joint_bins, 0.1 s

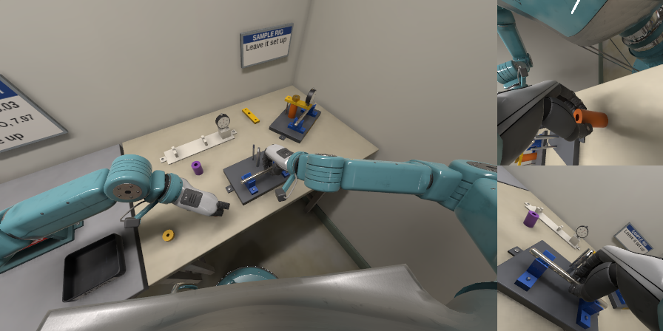R joints 61 48 -79 133 14 -70 69, 451 -106 866, 20 10 -97, 92 33 22, 5, tips 16 34 124, 23 54 126, 5 56 125. L joints 52 49 -65 132 71 -60 -48, 345 75 858, 32 -14 -94, 39 92 0, 23, tips 14 -27 124, 22 -65 125, 4 -64 125. Torso joints 265. Base. Head -6 55. Camera 157 -8 1309, 57 -6 -82, -10 -99 0

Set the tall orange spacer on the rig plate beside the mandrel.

128 128 128 128 128 128 128 0 127 122 130 129 132 130 128 130 130 129 128 129 129 129 127 129 22 128 127 127 128 129 128 128 129 128 128 128 128 128 128 128
